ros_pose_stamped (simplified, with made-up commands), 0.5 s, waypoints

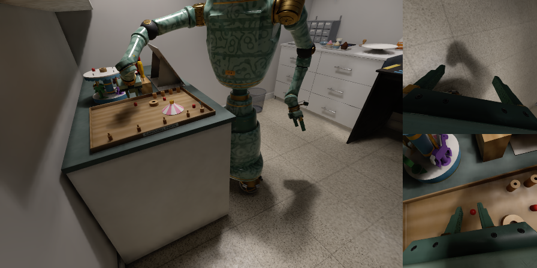R 525 -410 873, -30 -51 -81, -86 50 0, 34. L -123 392 543, 8 46 -89, 84 45 31, 110. Base. Camera 1104 468 1233, -67 -49 -55, -56 83 -6
right_pose: {position: {x: 0.5246, y: -0.4101, z: 0.8730}, orientation: {x: 0.474, y: -0.825, z: 0.152, w: 0.268}}
right_gripper: {position: 0.0343}
left_pose: {position: {x: -0.1232, y: 0.3922, z: 0.5429}, orientation: {x: -0.475, y: -0.847, z: -0.225, w: 0.079}}
left_gripper: {position: 0.1100}
base: {forward: 0.0000, left: 0.0000, turn_left: 0.000}

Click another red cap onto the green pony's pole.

right_pose: {position: {x: 0.5243, y: -0.4093, z: 0.8563}, orientation: {x: 0.475, y: -0.826, z: 0.151, w: 0.264}}
right_gripper: {position: 0.0403}
left_pose: {position: {x: -0.1234, y: 0.3921, z: 0.5429}, orientation: {x: -0.475, y: -0.847, z: -0.225, w: 0.079}}
